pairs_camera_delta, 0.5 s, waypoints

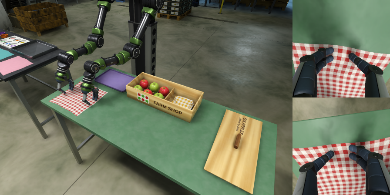R -576 -54 1248, 1 76 65, 55 -55 63, 37, tips 0 -27 145, 12 27 147, -12 27 147. L -369 22 1154, 1 76 65, -50 57 -65, 37, tips 0 27 146, 12 -27 147, -12 -27 147. Base. Camera 772, 0 -77 -64

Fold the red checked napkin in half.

R: position x=+0 y=+4 z=+4 rotation rx=+0.3 ry=+0.1 rz=-0.1 grip=-22 thumb thumb_x=+0 thumb_y=+14 thumb_z=-5 index index_x=+0 index_y=-12 index_z=-3 middle middle_x=+0 middle_y=-12 middle_z=-3 | L: position x=+0 y=+3 z=+3 rotation rx=+0.2 ry=+0.1 rz=-0.1 grip=-19 thumb thumb_x=+0 thumb_y=-13 thumb_z=-4 index index_x=+0 index_y=+11 index_z=-3 middle middle_x=+0 middle_y=+10 middle_z=-3 | base forward=+0 left=+0 turn_left=+0.0
